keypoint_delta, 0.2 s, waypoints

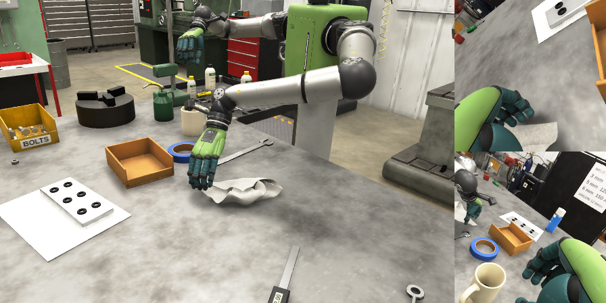R -119 263 1321, 4 93 -37, -45 -32 -84, 25, tips 15 27 124, 21 66 125, 4 67 126, -13 67 121, -28 70 110. L -62 476 826, 0 100 -2, 42 1 91, 62, tips 15 -9 124, 21 -85 125, 4 -85 125, -12 -86 122, -27 -87 109. Camera 1398, 0 43 90, 100 -1 0

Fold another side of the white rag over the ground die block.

R500500500498499496502501503t500500500m500500501r500500500l500500500 L500510500501499504497499496t500500500i500499500m500501500r500500500l500499501
